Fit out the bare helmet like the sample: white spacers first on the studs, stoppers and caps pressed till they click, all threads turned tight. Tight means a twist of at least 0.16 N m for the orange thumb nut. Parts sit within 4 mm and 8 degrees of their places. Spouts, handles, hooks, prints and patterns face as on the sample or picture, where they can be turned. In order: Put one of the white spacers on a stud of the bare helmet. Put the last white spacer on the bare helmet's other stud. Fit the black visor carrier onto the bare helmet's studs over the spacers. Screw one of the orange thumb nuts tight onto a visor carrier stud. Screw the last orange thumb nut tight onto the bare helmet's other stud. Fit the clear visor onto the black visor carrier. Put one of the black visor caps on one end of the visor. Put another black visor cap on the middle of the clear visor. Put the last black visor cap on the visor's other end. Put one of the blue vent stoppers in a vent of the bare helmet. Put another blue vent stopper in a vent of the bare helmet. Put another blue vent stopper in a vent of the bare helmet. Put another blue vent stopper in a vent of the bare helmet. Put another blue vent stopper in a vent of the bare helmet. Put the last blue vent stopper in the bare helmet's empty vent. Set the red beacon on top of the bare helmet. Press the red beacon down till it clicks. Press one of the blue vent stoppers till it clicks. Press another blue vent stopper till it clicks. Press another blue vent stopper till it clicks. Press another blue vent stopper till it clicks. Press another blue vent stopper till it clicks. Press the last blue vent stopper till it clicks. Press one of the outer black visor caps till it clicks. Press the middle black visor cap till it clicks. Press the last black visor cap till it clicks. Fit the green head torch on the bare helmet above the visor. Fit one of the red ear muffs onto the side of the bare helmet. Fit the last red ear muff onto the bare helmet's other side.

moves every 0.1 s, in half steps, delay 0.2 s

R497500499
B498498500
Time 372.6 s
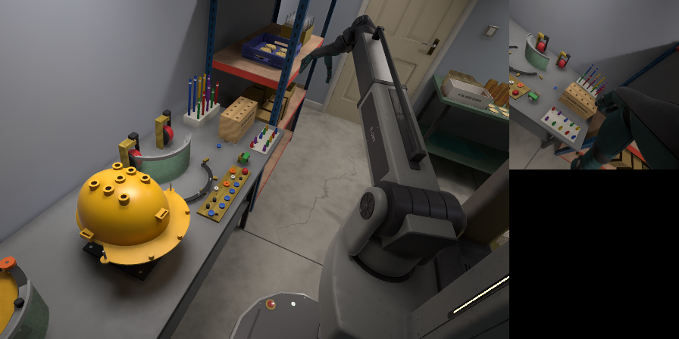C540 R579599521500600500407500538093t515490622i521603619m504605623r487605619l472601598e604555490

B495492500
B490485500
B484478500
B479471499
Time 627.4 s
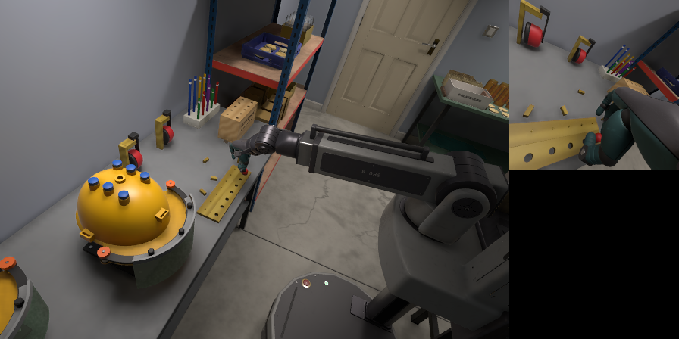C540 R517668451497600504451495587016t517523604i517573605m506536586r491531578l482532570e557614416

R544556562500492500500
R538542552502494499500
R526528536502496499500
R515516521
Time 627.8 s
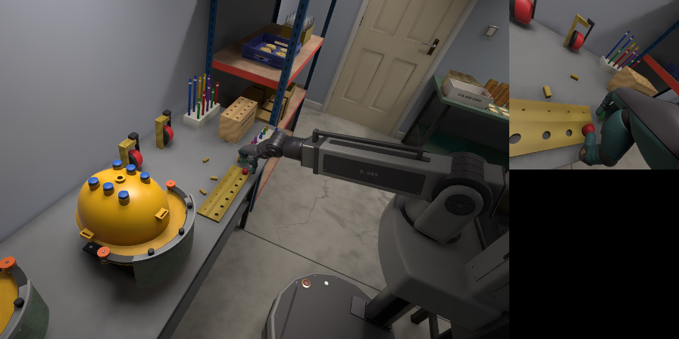C540 R527681464497600504446495584016t517523604i517573605m506536586r491531578l482532570e565624428

hold
hold
hold
hold
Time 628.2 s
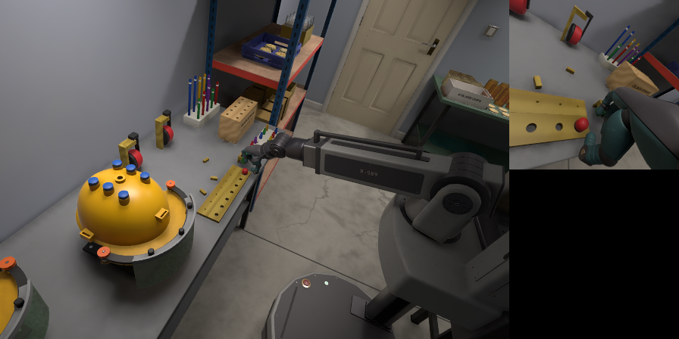C540 R529683467497600504445495584016t517523604i517573605m506536586r491531578l482532570e567626430

hold
R497500499
hold
hold
hold
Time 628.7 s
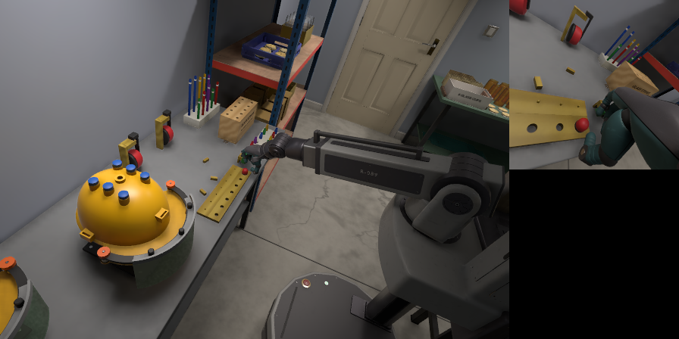C540 R528683467497600504445495584016t517523604i517573605m506536586r491531578l482532570e567626430

R491512501
R485522502
R487528501
R491530501
R497530502
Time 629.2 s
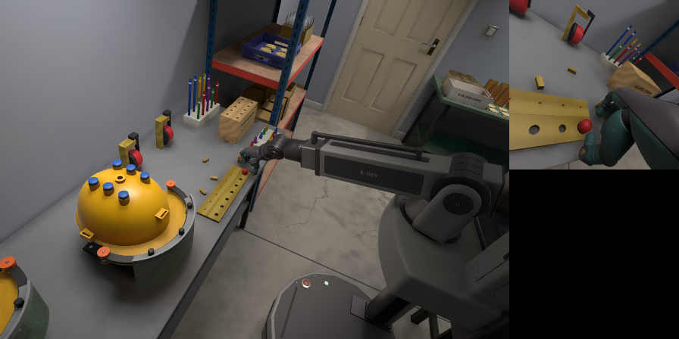C540 R526686467497600504445495584016t517523604i517573605m506536586r491531578l482532570e565629430

R498526501
R498514501
R498504501
hold
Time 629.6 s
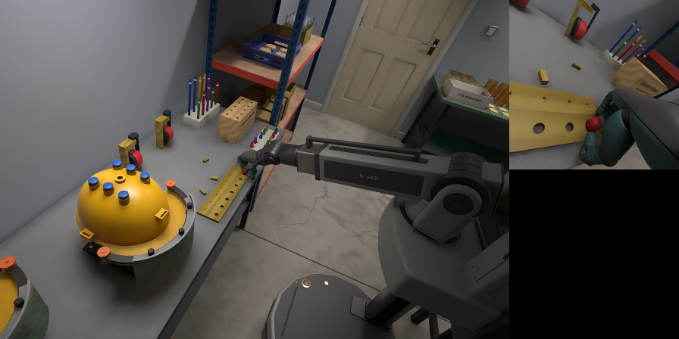C540 R526691467497600504445495584016t517523604i517573605m506536586r491531578l482532570e564633430

hold
Rt500503500i500497500
Rt500505500i500495500
hold
Rt501503500i501495500
Rt501502500i501495500
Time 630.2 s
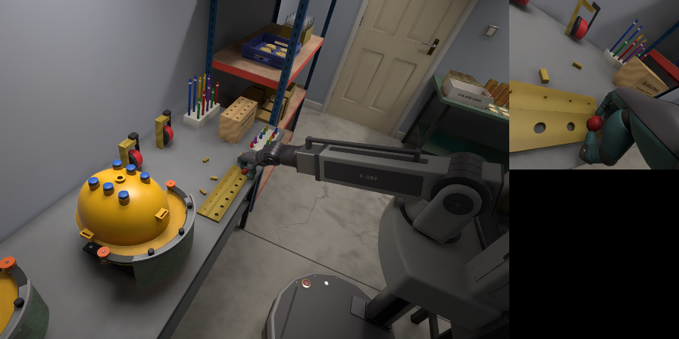C540 R526692467497600504445495584011t517526604i517569605m506536586r491531578l482532570e564633430

Rt501502499i501495499
Rt500503500i500500499
Rt500501500i500499499
R500502500t500501499i500496498r500500499l501500500
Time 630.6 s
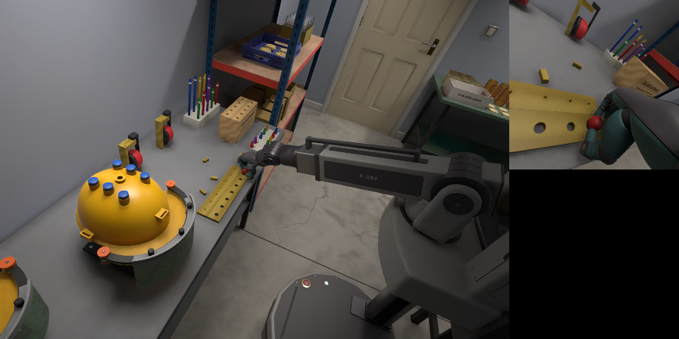C540 R526692467497600504445495584007t518528604i518565605m506536586r491531578l482532570e564633430

Rt500503498i501493498m500499496r500499496l501499497
Ri501494498m500498496l502499496
Rm500498496r500499496
R498502501m500498496r500499496l502500496
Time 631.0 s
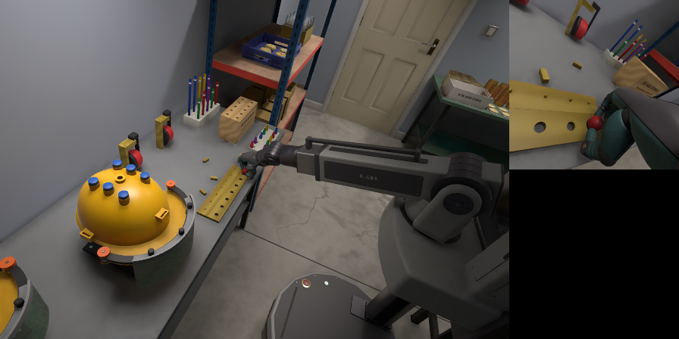C540 R526692467497600504445495584006t518529604i518564605m506535584r491531577l482532568e564633430

Rm501499496r500499496l501499496
Rt500504498i501494498m501499496r500499496l501499496
Ri501494497m500499496r500499496l501499496
Rt500505498i501493497m500499496r500499496l501500497
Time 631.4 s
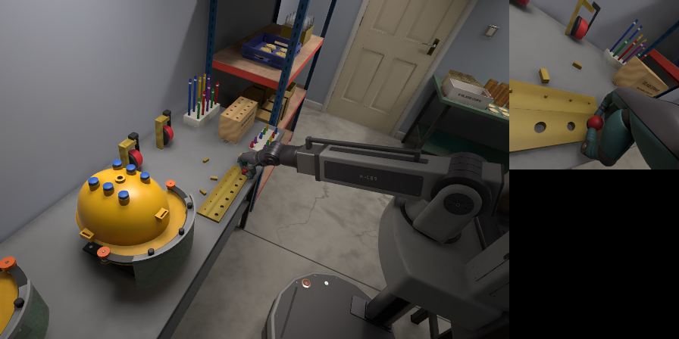C540 R526692467497600504445495584004t518529604i518565605m507533578r492530572l483530563e564633430

R499504503t500505497m500499496r500499496l501500498
Rm500499496r500499496l500501498
hold
Rm500500497r500500496l500501499
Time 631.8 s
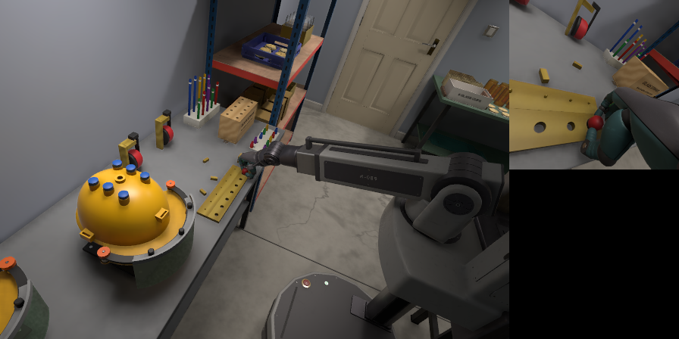C540 R526692467497600504445495584003t518529604i518564605m507532573r492528567l484530558e564634430

R498496501
R498486501
R495470496
R487454487
R474442471
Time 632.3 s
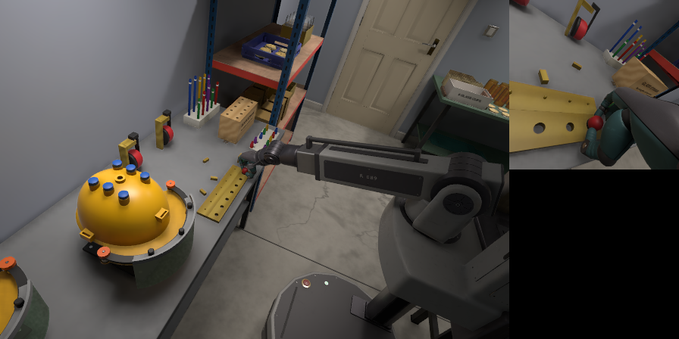C540 R526689467497600504445495584003t518529604i518564605m507532571r492528565l483531557e564631430

R460432456500498500500
R451428445500496500500
R448432440498496501500m500501499r500501497
R444434438497496499500
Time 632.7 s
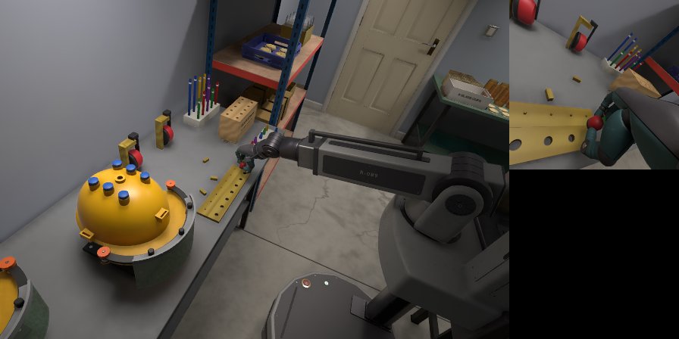C540 R519676459497600504445495583003t518529604i518564605m507532570r492528565l483531557e558619422

R443436436499496498500
R442438434500496500500
R442440434500496500500
R442440434500494500500
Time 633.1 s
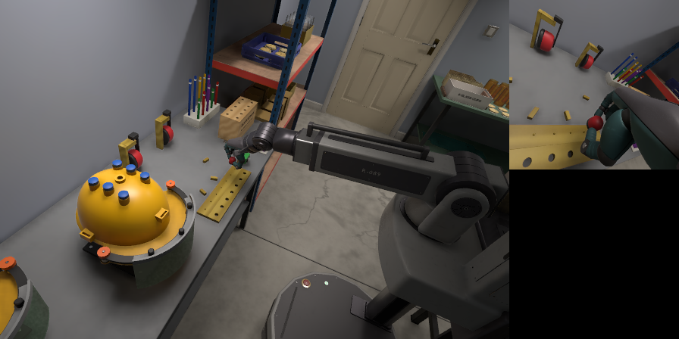C540 R507661444498600504442496582004t518529604i518564605m507533570r492529564l483531557e549607411

R441440435
R442442437498496501500
R442442434498494501500
R441442432
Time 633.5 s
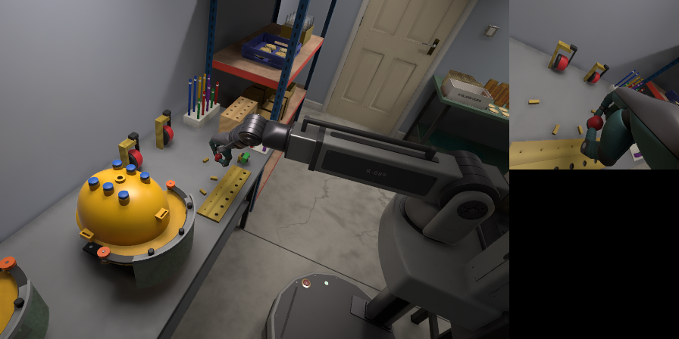C540 R495647429498600504440495580004t518529604i518564605m507533570r492529564l483531557e538596400

R441442435500496500500
R440444433498496501500
R440446433498496501500
R437446433498494501500
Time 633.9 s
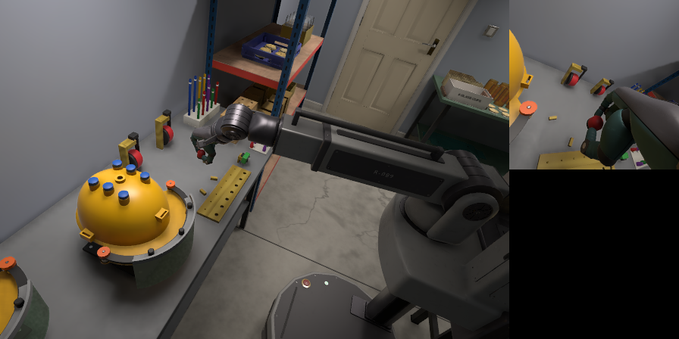C540 R482634414498600504437495578004t518529604i518564605m507533570r492529564l483531557e526585388

R437448433
R436454431500496500500
R433458430500496500500
R430468430498496501500
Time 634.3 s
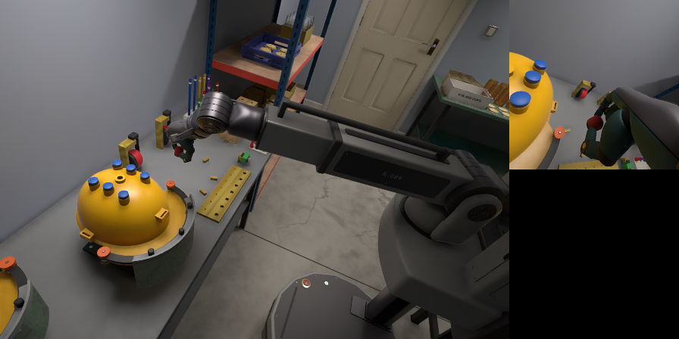C540 R468622398497600504435495576004t518529604i518564605m507533570r492529564l483531557e513576376

R428482429498496501500
R430498432498496501500
R438514442498496501500
R450522458
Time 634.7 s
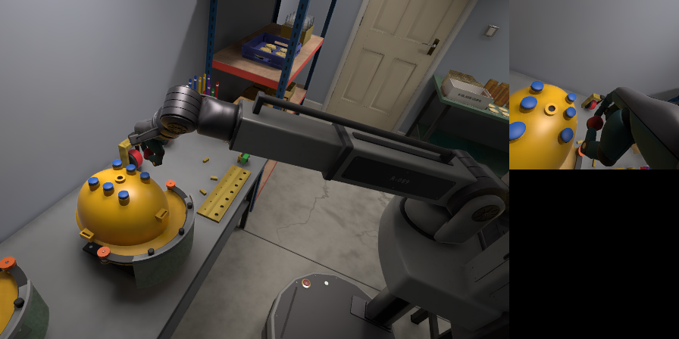C540 R452617382497600504433496574004t518530604i518564605m507533570r492529564l483531557e498572363

R466524474
R483518487
hold
R498500501t500505496i501494498
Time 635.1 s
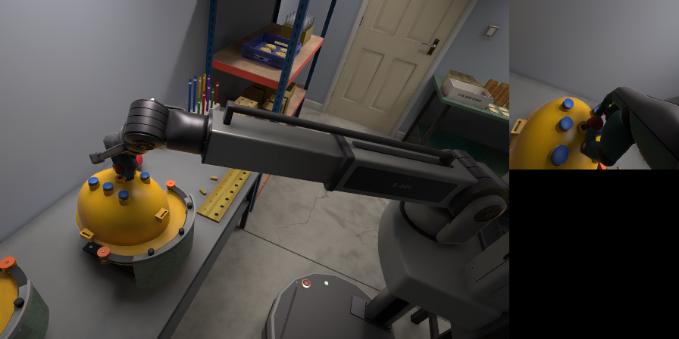C540 R443621373497600503432496573004t518529604i518564605m507533570r492529564l483531557e490576357

hold
hold
hold
hold
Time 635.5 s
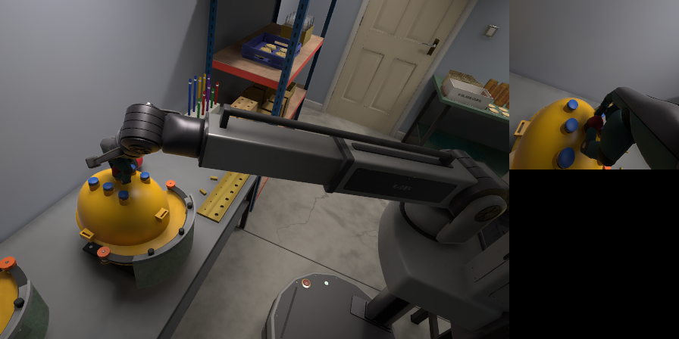C540 R442622373497600503432496573004t518530604i518565605m507533570r492529564l483531557e490576357

R502498503
hold
hold
hold
R502502503
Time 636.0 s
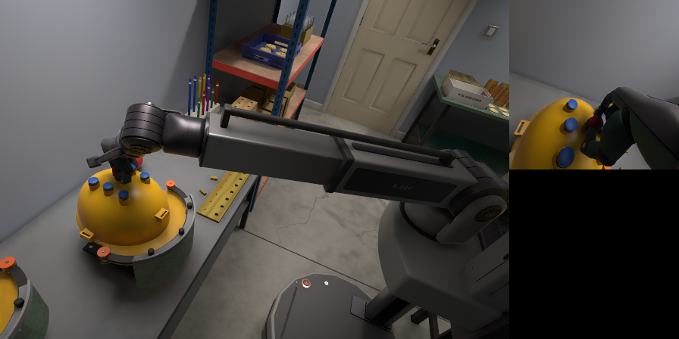C540 R442622373497600503432496573004t518530604i518565605m507533570r492529564l483531557e490576357

R504504502
R504506502
R501508502
R499508503
R499508503
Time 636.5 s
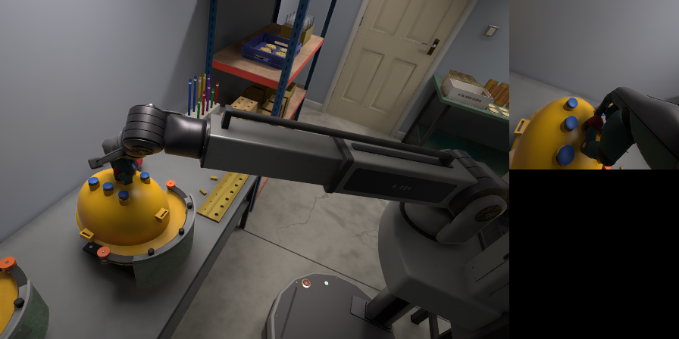C540 R443623373497600503432496573004t518530604i518565605m507533570r492529564l483531557e491577357

R499508503
R501508502
hold
R499500503
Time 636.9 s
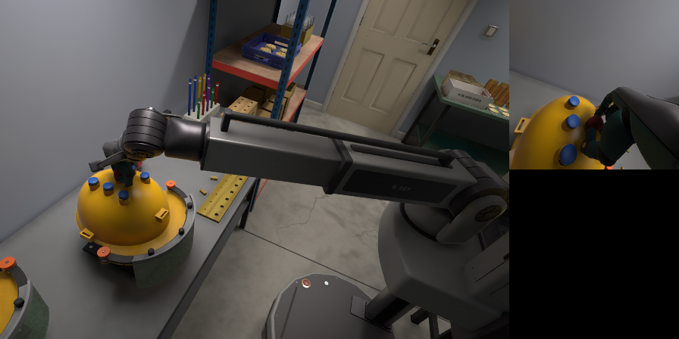C540 R443625373497600503432496573004t518530604i518565605m507533570r492529564l483531557e491578357

hold
hold
hold
hold
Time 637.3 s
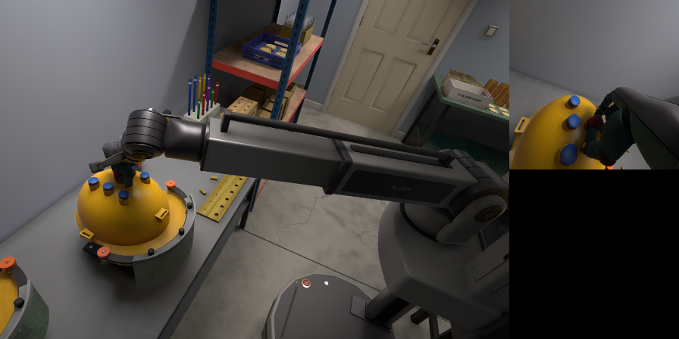C540 R443625373497600503432496573004t518530604i518565605m507533570r492529564l483531557e491578357

hold
Rt499504498i501495498r500500499
Rt499501499i500498499l501500500
Rt500499500i500501500r499500500l500500499
Rr499500500l500500501
Rt500499500i500501500r500500499l500500501
Rt500498500i500501500r501500500
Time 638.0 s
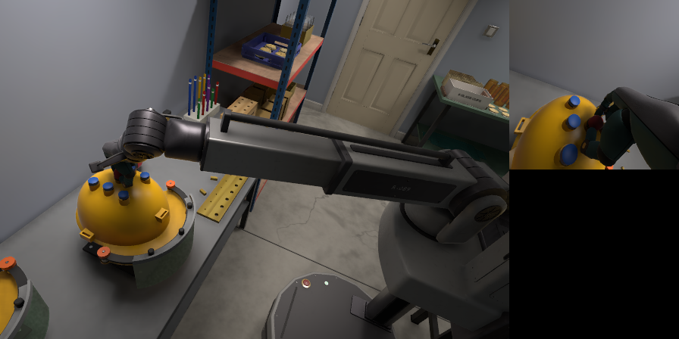C540 R443625373497600503432496573006t518529604i518567605m507533570r492529565l483531557e491578357

Rt500497500i500503500
Rt499494501i499506500m500500504r500500503l500500503
R501498502t499496500m500502509r499500503l500500504
Rt499497500r499501509l500500509
Rm499503509l500500505
R499490503m499502507l500501508
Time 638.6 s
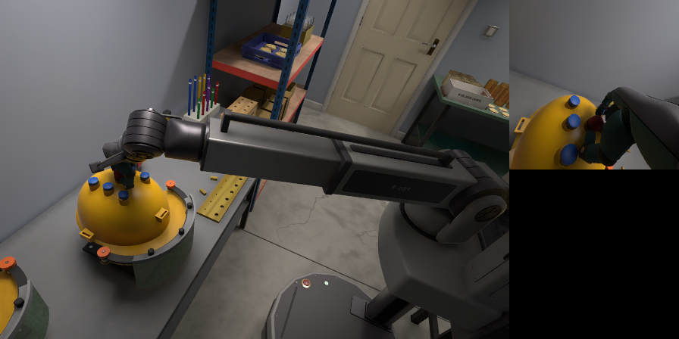C540 R443625373497600503432496573014t517523604i517572605m507534576r492529568l483531560e491578357

R499476503m500501507r500501503l500501506
R499462503r500501503l500501505
R499452503m500501502
R501456502m500501501r499501501l500501502
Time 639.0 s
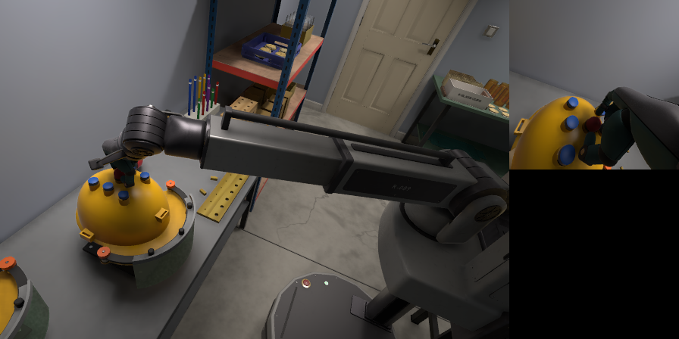C540 R443621373497600503432496573016t517523604i517573605m506536585r492530576l482531568e491574357

R501466502
R499480503
hold
hold
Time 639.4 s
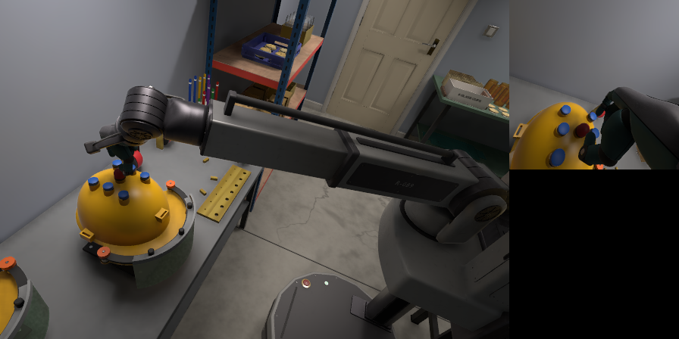C540 R443612373497600503432496573017t517523604i517573605m507536586r491532578l482532570e491567357

hold
Rt510505503i499507504m499502505r500500501
Rt534522502i498529506m498516523r499504512l499502504
Rt547541492i503550499m496567535r495541538l492517524
Rt539556478i508551488m498593517r493580532l482552531
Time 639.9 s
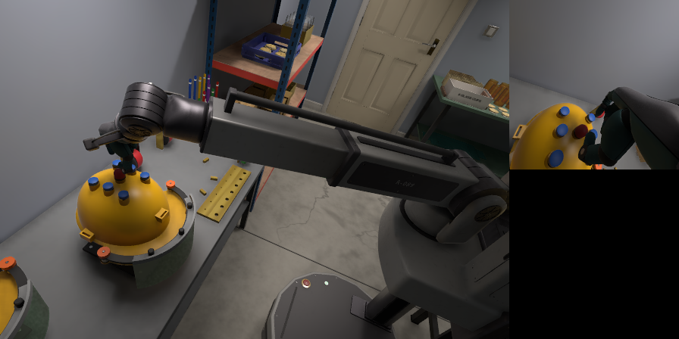C540 R443612373497600503432496573017t523525606i516577608m506538590r491532579l482532570e491567357

Rt511558469i509533486m500586491r493600498l478576511
Rt492543475i507517488l483565491
Rt489523484i504509492m501518487l493534484
Rt494505497i499497503m501500500r500507493l499510492
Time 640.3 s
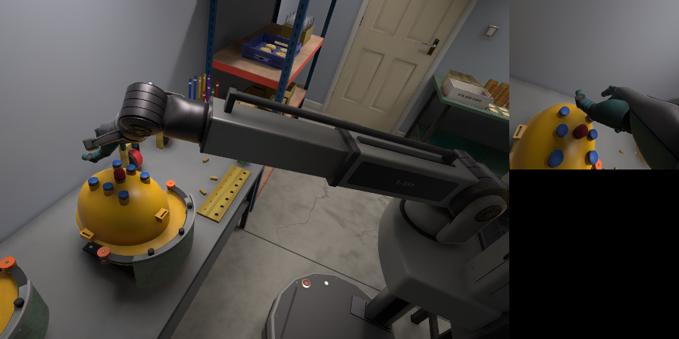C540 R443612373497600503432496573030t570588583i524633600m504634611r483623609l461595600e491567357

Rt496487509i492469522m499474515r501485512l500500499
Rt489472514i491437528m500422512r503440522l505471514
Rt477461509i495424516m501408489r506411502l515436508
Rt467457496i499447503m503427467r508414469l519428486
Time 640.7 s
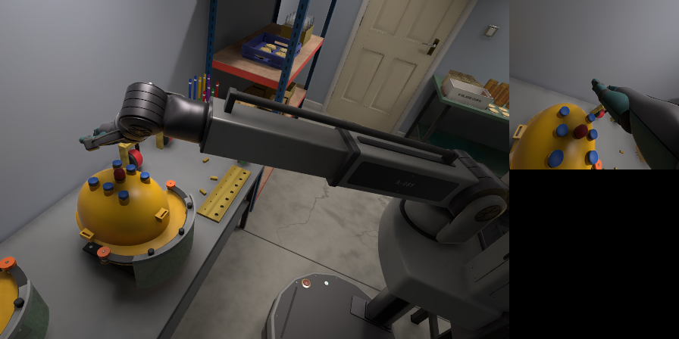C540 R443612373497600503432496573013t558595582i520619611m504626616r483629604l458613589e491567357

Rt475470493i501476497m502466469l514448472
Rt486483495i500494499r503482476l509480479
Rt495495498i500497499m500497494r501496491l506494488
R499500503500498500500t499498499r500499496
